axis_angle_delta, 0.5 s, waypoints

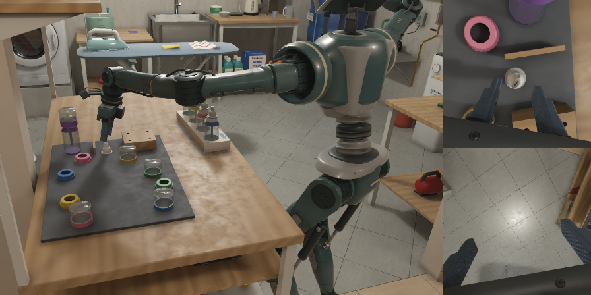R 346 -436 350, 0 0 -100, 0 100 0, 110. L 535 587 76, 17 14 -98, 68 -73 1, 40. Base. Camera -602 1170 639, 64 -63 -44, -69 -72 3

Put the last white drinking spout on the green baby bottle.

right position: 0.0 0.0 0.0
left position: 0.1 0.1 -4.9; rotation: 0.36 0.61 0.70 0.7
base: 0.0 0.0 0.0
